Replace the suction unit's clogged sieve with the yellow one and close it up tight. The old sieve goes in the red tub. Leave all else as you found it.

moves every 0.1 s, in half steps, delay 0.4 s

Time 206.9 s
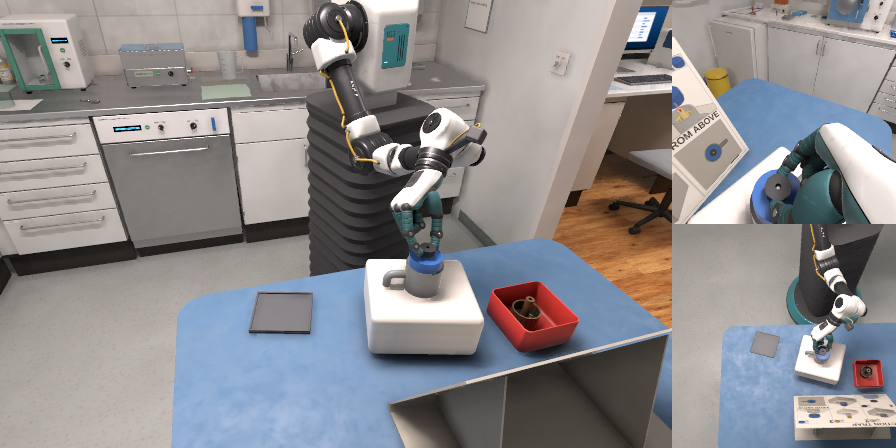C533 R542610398523584451410500457011t511528623i516565625m507545563r490542556l478542551e526608497

Rt511517495i502481493
hold
hold
R500496502498498500500t507513497i501487496
R498496502498492500500t502504499i500496499
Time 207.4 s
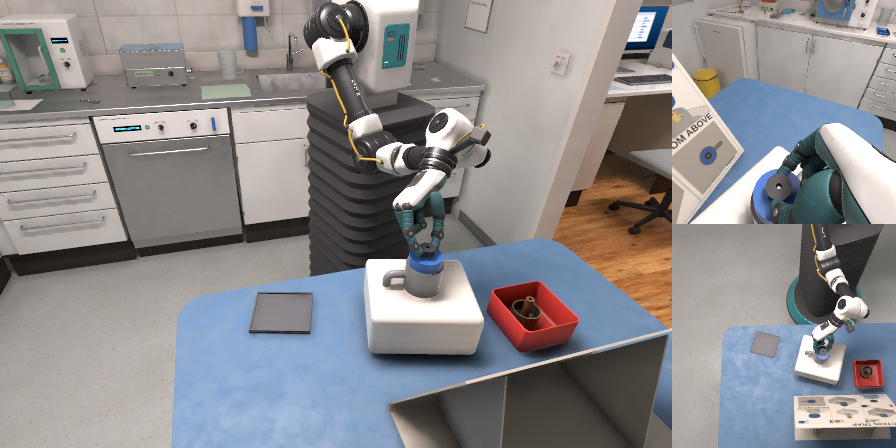C533 R542610398522584451409500459011t511529623i516565625m507545563r490543556l478542551e526608497

R496496501500466500500t500499500i500501500
R494496499500438500500t500497500i500503500
R492496497498420500500t500496500i500504500
R494496497498422500500
R496496501498446500500
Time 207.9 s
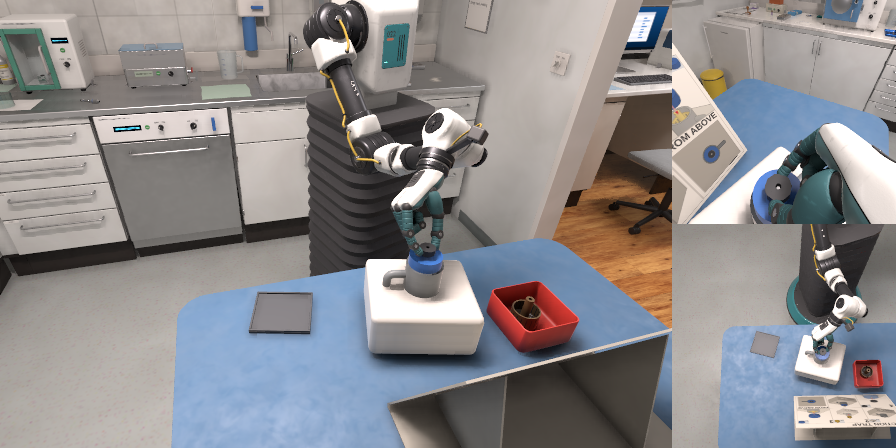C533 R542610398527584453413500451013t511527623i516566625m507545563r490543556l478542551e524610497

hold
Rt501500500i500501500m500499502r500499502l500499501
Rt502499501m500499506r500499504l501498503
Rt503499501m500498507l501498506
Ri499501500m500499507r500499506l500500504
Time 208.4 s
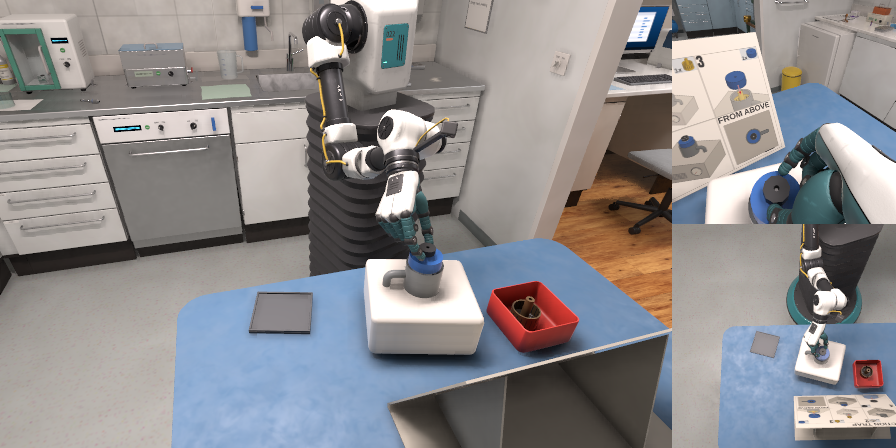C533 R541610397546584470447499416019t511523624i516570625m507545563r490543556l478542551e507614496

Rt502505500i499496500m499500506r500499507l500499505
hold
Rt501505500i500495500l501499503
Rt501500500i500495500
Rt500503499i500497499
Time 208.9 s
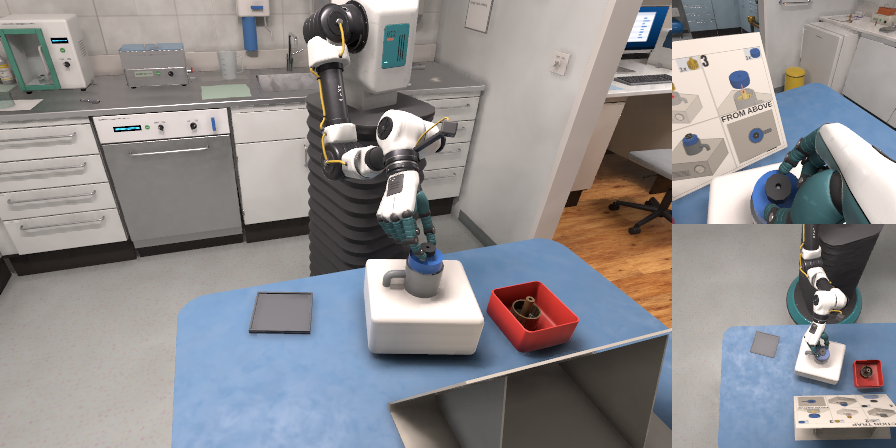C533 R542610398546583470446499416018t514523624i515571625m507543572r490541563l478540557e507614496

Rt501508498i501492498m500500499r500500498l500500499
Rt501514497i502487496m500500497r500500497l500500497
Rt502515496i502486496l501500497
R502496504500502500500t502515496i502486496m500500497r500500497l501501497
R502496504500520500500t502515496i502485496m500500497r500500497l501501497
R502496504500540500500t502515496m500500497
R505496505500554500500t502517495i502484495m500500497r500500497l500500498
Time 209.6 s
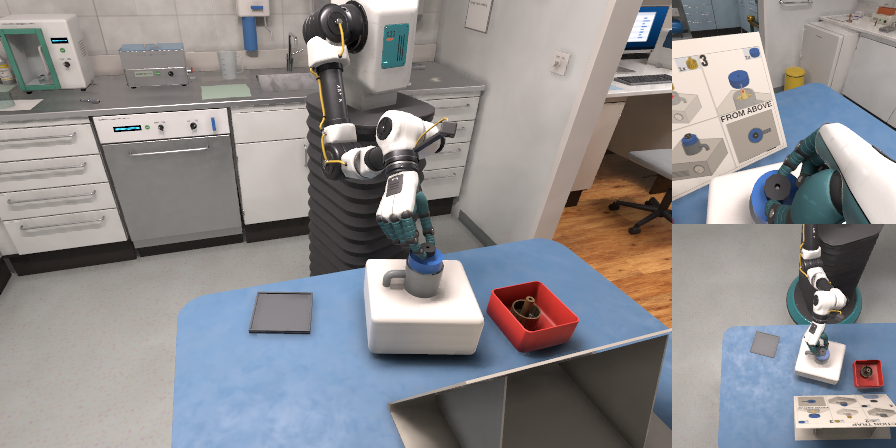C533 R541610398546584470446499416013t515526624i515566625m506543573r490541565l479539558e507614496

R507496505500554500500t504519495i502483495m500500497l500500498
R506496503500542500500t505520494i502482494m500500497r500501497l500500498
R504498501500530500500t507520495m500500497r500501497l500501498
R502498502500522502500t508519495
R500498502500520502500t509519495m500501498r499501498
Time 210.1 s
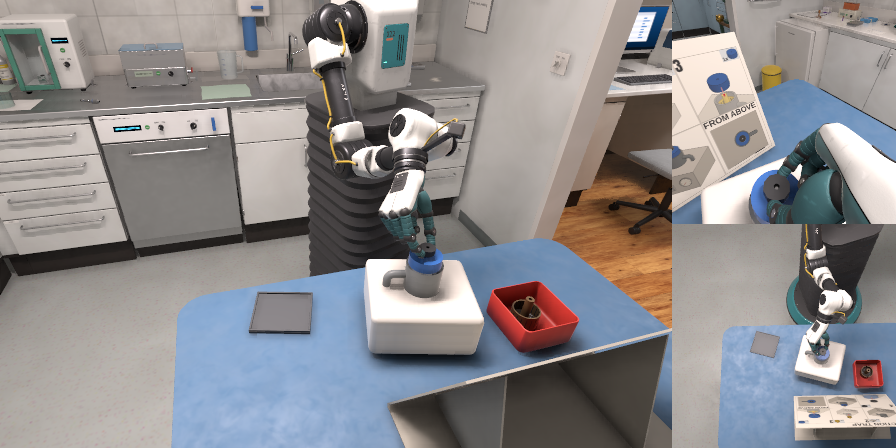C533 R541610398537584460427500432012t512527624i516565625m506543567r490540560l479540554e518612498

R500496502500500500500
Rt509519495m500501499r500501499l500501499
hold
hold
hold
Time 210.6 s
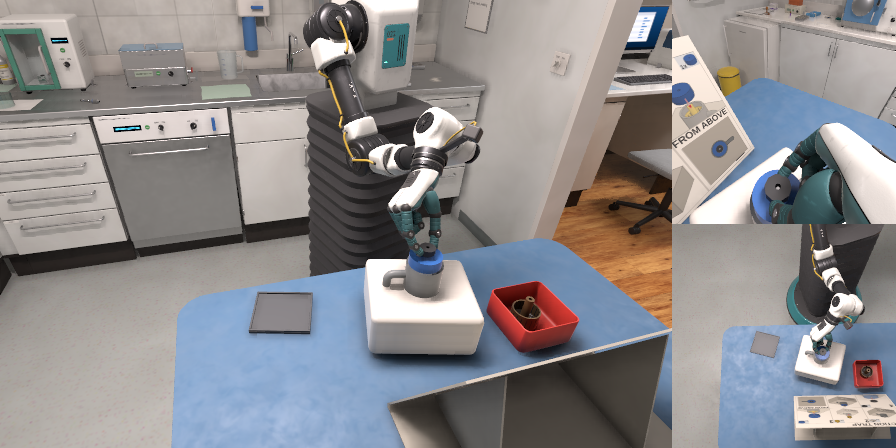C533 R542610398527584453413500450011t511528624i515565625m506544563r490542557l479541552e523610498

Ri503484495m500501500r499501500
R502496502500498500500t504509498i501492498
R500496500500490500500t500499500i499500500m500499500r500499500
R498498496500458500500t500497500i499502500m500499500r501499500
R493500495500426500500t500496500i500504500
R494498499498426500500t501495500i500506500m500500502r500499502l500499502
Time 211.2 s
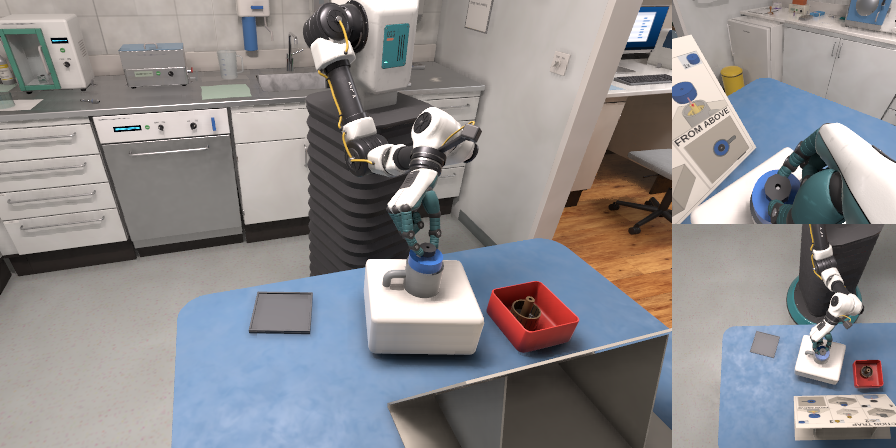C533 R542610398530584454416500446012t512528624i516565625m506545563r490543556l478542551e522611498

R496496502498458500500t502496500m500499504r500499504l500499503
Rt503497501i500502500m500501507l501498506
R504496503500498500500t502500501m500500506r500499506l500500504
R504496503m500500506l500500502
Rm500499504r499500504l500500502
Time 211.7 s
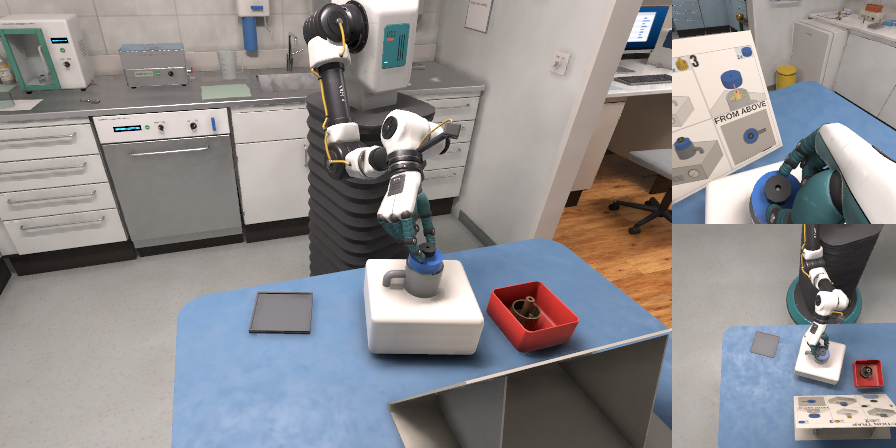C533 R541610397546584470446500416021t513521624i515572626m506544565r490541558l478541552e507614496

Rt500507500i500494500m500500504r499500503l501499503
Rr500500502l501499503
Rt500507500i500494500
Rt500503499i500498499
Rt501510498i501491498m500500499r500500499l500500499
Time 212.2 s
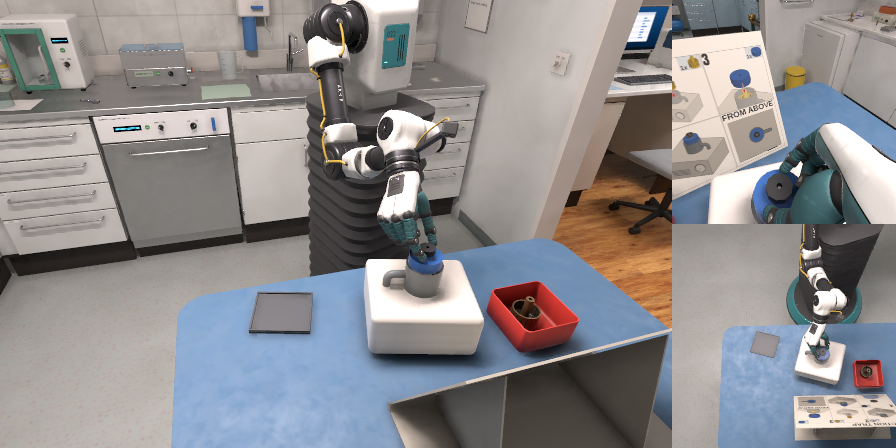C533 R542610398546584471447500415021t515521625i515572626m506543573r490540564l478540557e507614496

Rt501517495i502484495m500500497r500500497l500500497
R500496502500502500500t502521493i503480493
R501496506500520500500m500500497r500500497l501500497
R503496508498540500500t503521494i503480494m500500497r500500497l501501498
R505494507498554500500t503522494i503481494m500500497r500500497l501501498
R505494507500554500500m500500497r500500497l500500498
R505496505500542500500
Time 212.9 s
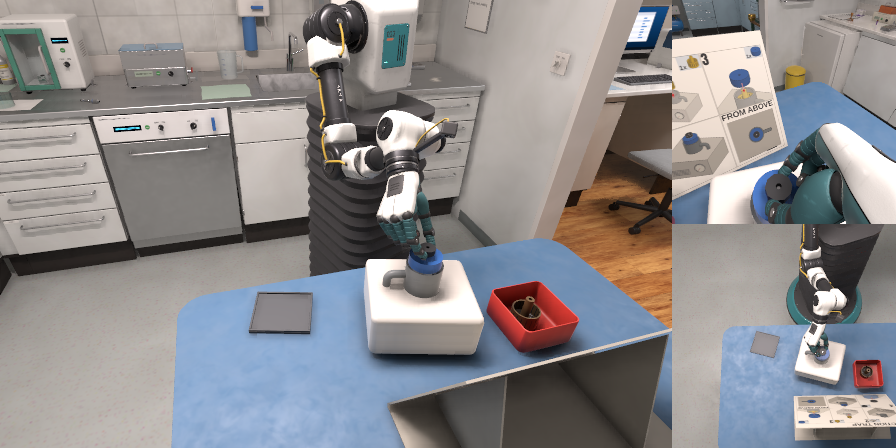C533 R542610397546584471447500416013t514527624i515565625m506544572r490540564l479539557e507614496

R502496504500530502500t506520494m500500497r500501497l500500498
R501496504500520502500
R501496504500520500500t508520494m500500497l500501498
R501496504498518500500t509520494m500500497r499501499
R502496504498522500500
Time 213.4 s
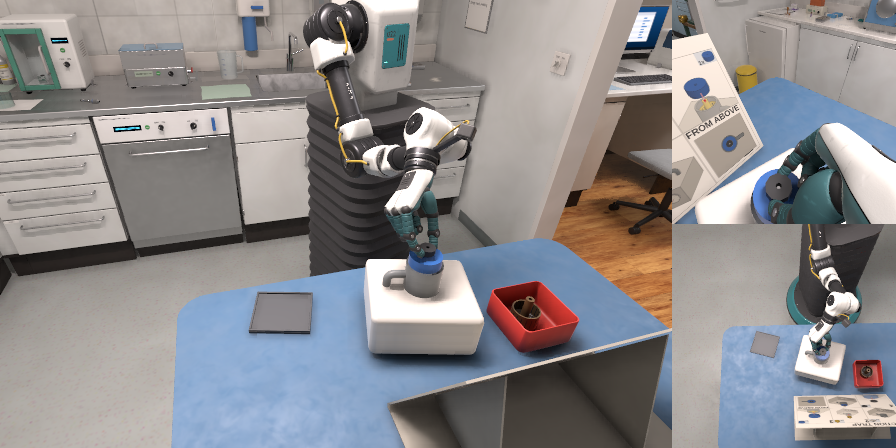C533 R542610398532584455418500442011t511528624i516565625m506544568r490540559l479540554e521611498

R502496504500532500500
R504496503500544500500t510519494m500501499r500501499l500501499
R500496502500498500500
hold
hold
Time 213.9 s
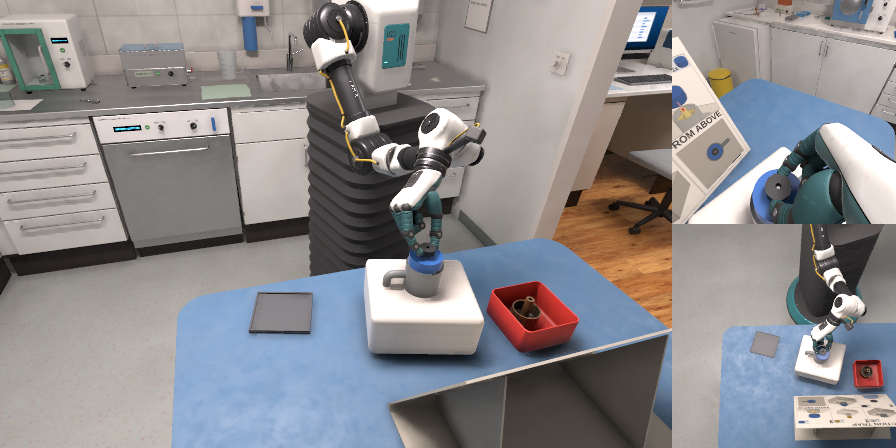C533 R542610398524584450410500457011t511529624i516565625m507544563r490541557l479541551e526608497

hold
Rt509520495r500501499
Rt509519495i502484494
Rt504508498i500492498r500501500
R502496502500496500500t500499500i500501500r500499501
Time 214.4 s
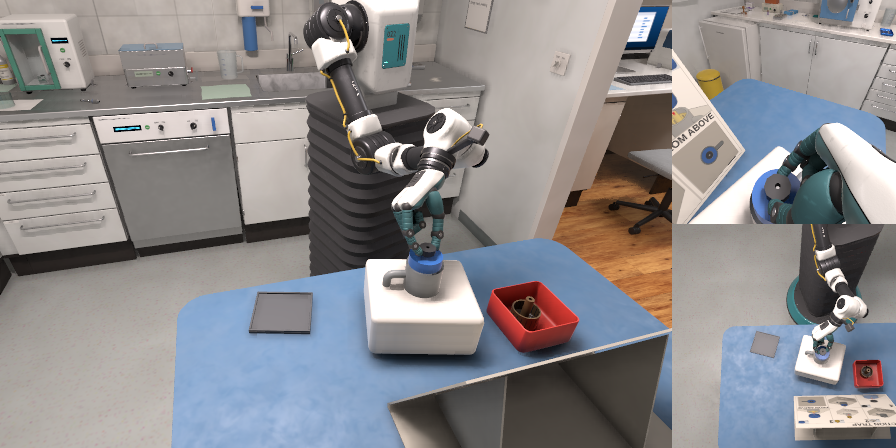C533 R542610398523584450409500459012t512528624i516564625m507545563r490542556l478542551e526609497

R500496500500472500500t500497500i500502500
R496498499500444500500t501496500i501504500
R492498499500424500500t501495500i500505500m500499504r500499502l500500502
R494496499498420500500t502496500m500498507r500499504l500499503
R496494501498438500500t502498500m500499509l501498506
R500494502r500499506l500499503
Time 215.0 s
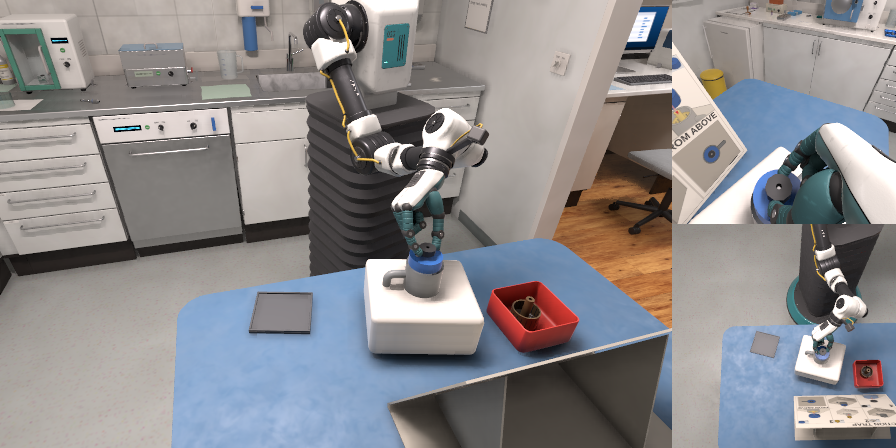C533 R542610398528584453414500449015t512526624i516567625m507545563r490542556l478542550e521611498

Rm500501504l501498503
Rm500500502r500500504l501499503
R502496502500500500500m500500502r500500502l501499504
Rr500500502l500500502
Rl500500501
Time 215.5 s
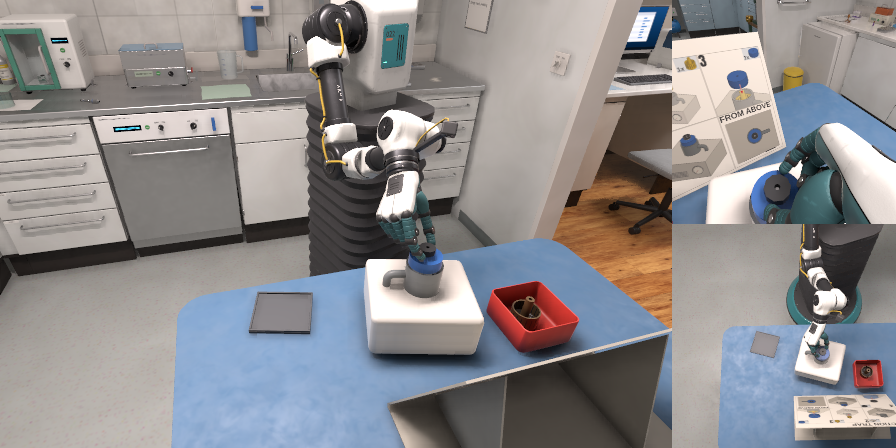C533 R542610398546584470447499415021t514522624i516572626m507543572r490540562l478540556e507614496

Rt500507501i499495500
R501498504t500510501
Rt501504500i500495500
Rt500499500i500494500
Rt501507498i501494498
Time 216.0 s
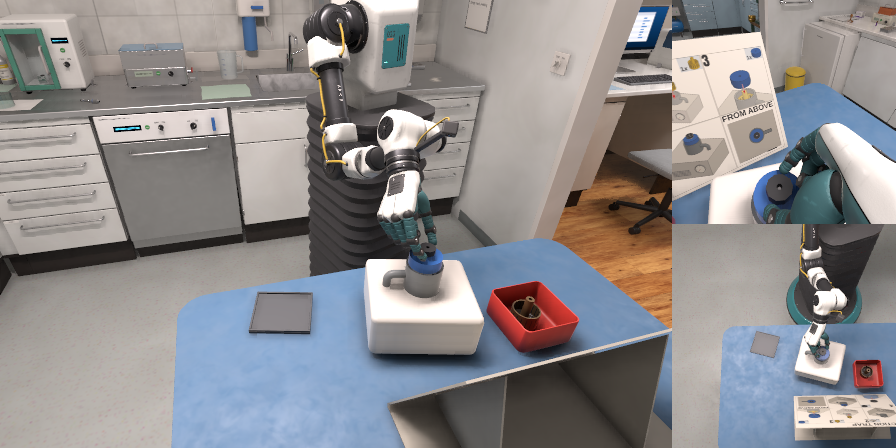C533 R542610397546584470447500415021t514522624i516572626m507543574r490540566l479539559e507614496

Rt501515496i502487496m500500497r500500497l500501498
Rt501517496i502487496l501500497
Rt501512497i501492498m500500497r500500497l501500497
R501496504500506500500m500500497r500500497l501501497
R499496504500524500500t502510498m500500497r500500497l500500498
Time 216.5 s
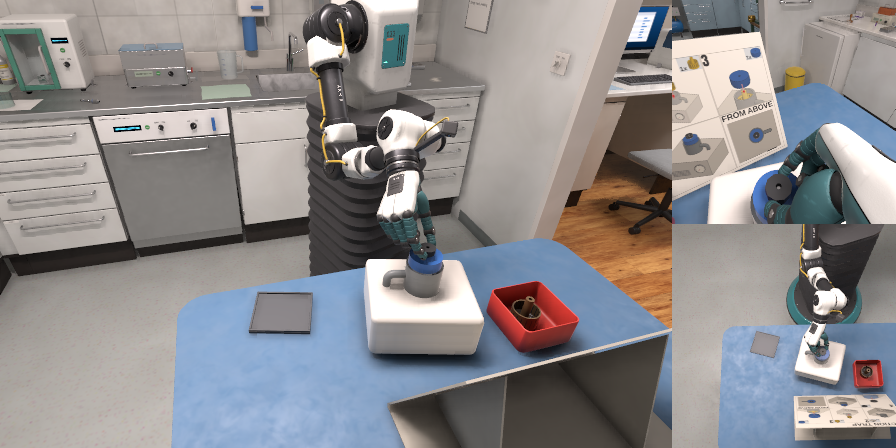C533 R542610398546584470447500415015t515525625i515567626m507543574r490540566l479539559e507614496

R499496504500544500500m500500497r500500497l500500498
R501496506500554500500t502512497i501490497m500500497r500500497l500500498
R503496506500552500500t502516496i501489497m500500497l500501498
R504498503500538500500t503518496i501488497m500500497r500501498l500501498
R502498502500526500500t504519495i502486496m500500497r499501498
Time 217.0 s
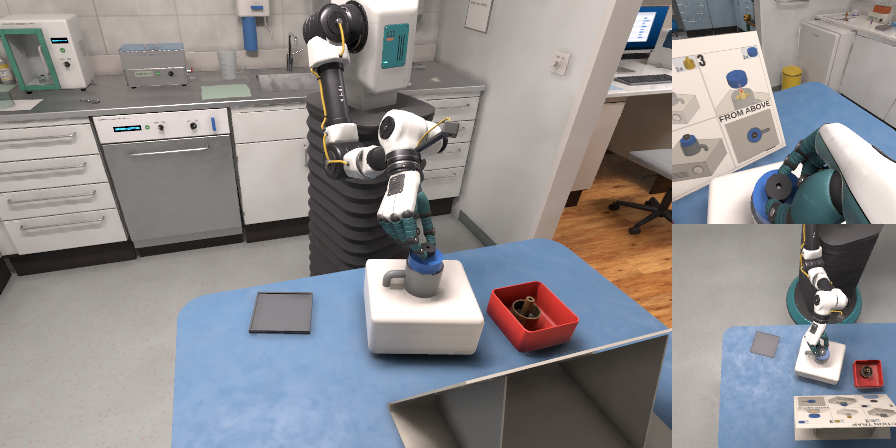C533 R542610398543584467439500421014t514526624i516567625m507544569r491540561l479539555e512613497

R500498502500520500500t505520494i502484495m500501498l500501499
R500498500500520500500t506521493i502482494m500501498r499501499l500501499
R500498500500520502500
R502498502500524502500t508521494r500501499l500501499
R502498502500536500500r500502499
